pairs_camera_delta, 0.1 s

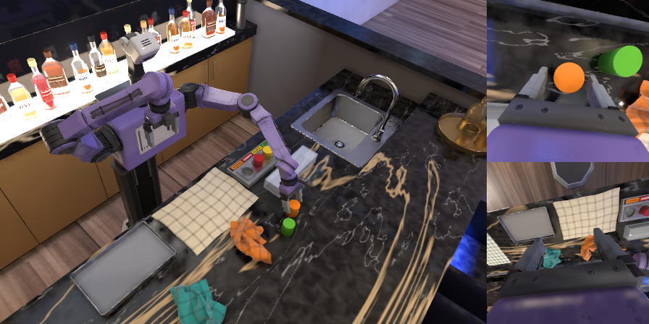R -275 -90 1180, -8 68 73, 66 -52 55, 94. L 218 186 1498, 20 83 52, -68 50 -53, 75. Base. Camera 1261, 8 -68 -73

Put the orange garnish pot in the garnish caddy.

R: position x=+0 y=+0 z=+0 | L: position x=+4 y=+19 z=+12 rotation rx=+0.0 ry=-0.1 rz=+0.0 grip=-3 | base forward=+0 left=+0 turn_left=+0.0
